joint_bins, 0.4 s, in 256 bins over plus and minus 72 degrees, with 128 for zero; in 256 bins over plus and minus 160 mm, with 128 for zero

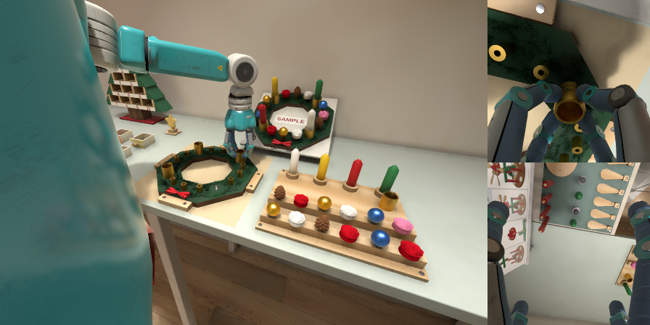R joints 101 56 -73 75 -74 104 133, 521 -255 407, 0 0 -100, 0 100 0, 126, tips 0 -73 123, 72 0 123, 0 72 123, -72 0 123. L joints 22 69 -32 88 -108 80 19, 404 516 38, -1 0 -100, 100 7 -1, 23, tips 0 18 123, 17 0 123, 0 -19 123, -20 0 123. Torso joints 555. Base. Head 57 31. Camera 126 75 314, 47 72 -51, 83 -55 0

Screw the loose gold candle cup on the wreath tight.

128 128 128 128 128 128 128 255 128 128 128 128 128 128 128 128 128 128 128 128 126 126 132 128 126 130 173 68 128 133 129 133 128 129 128 122 129 122 128 129 128 128 128 128 128 128
